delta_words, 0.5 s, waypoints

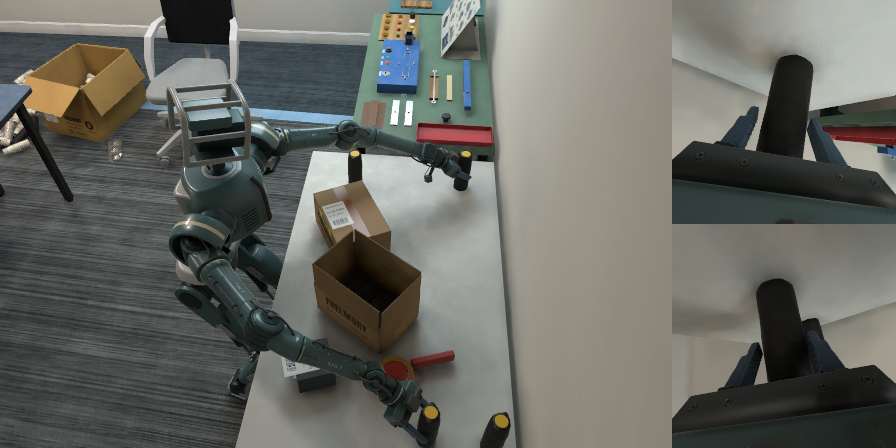R 185 1414 582, 67 64 -37, 48 0 88, 64. L 430 1413 1565, 73 64 23, -30 0 95, 69. Base. Camera 1496, -3 73 68, 100 4 0

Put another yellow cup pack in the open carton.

R away 1 close 7 L right 0 close 6 B500500500
